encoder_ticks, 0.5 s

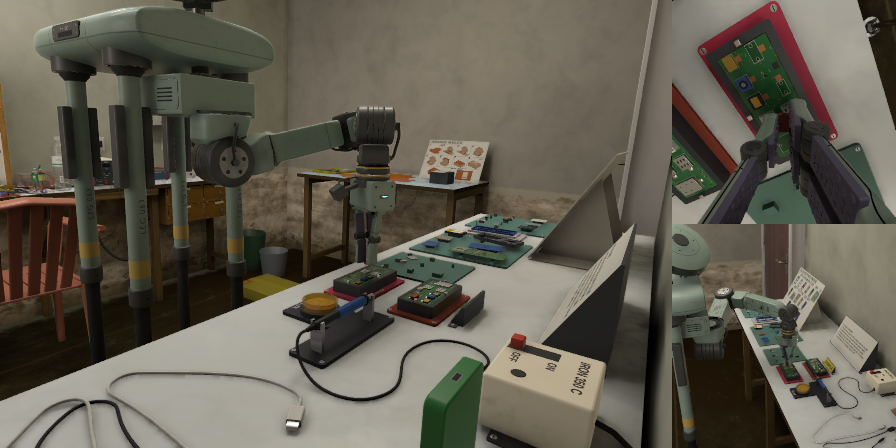R joints -75 102 81 130 76 90 63, 582 57 59, 0 1 -100, -88 48 1, 8. Torso joints 607. Base. Camera 999 -647 289, -57 80 -21, 81 58 3
1192,3206,2967,3524,2907,3074,2766,8,607,0,0,2048

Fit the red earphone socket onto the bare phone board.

1284,3250,2997,3547,2889,3011,2349,6,607,0,0,2048
